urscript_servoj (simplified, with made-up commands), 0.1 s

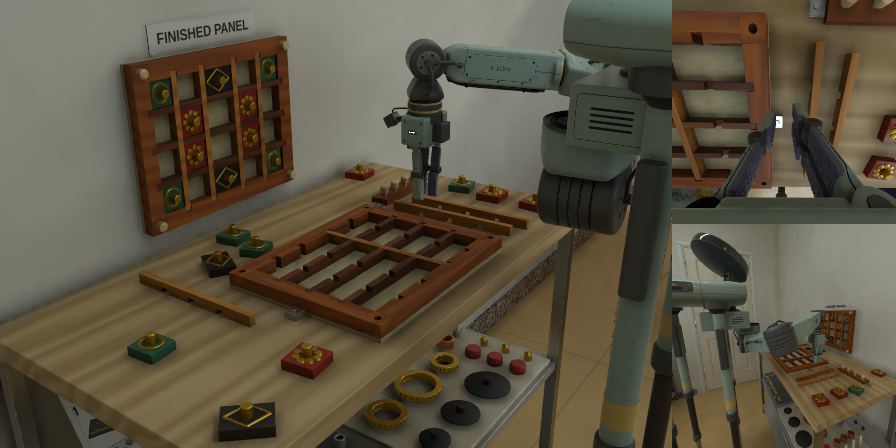R joints 86 102 -74 122 -71 97 39, 584 -148 80, 1 0 -100, 0 -100 0, 20. Torso joints 618. Base. Camera -95 995 548, 57 -73 -38, -79 -61 -3
servoj([1.4990, 1.7844, -1.2889, 2.1307, -1.2447, 1.6852, 0.6774])
rq_move(212)
set_torso([0.618])
set_base([0.000, 0.000, 0.0000])

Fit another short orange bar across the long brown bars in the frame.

servoj([1.5547, 1.7579, -1.3104, 2.0937, -1.2830, 1.6937, 0.5774])
set_base([0.000, 0.000, -0.0001])
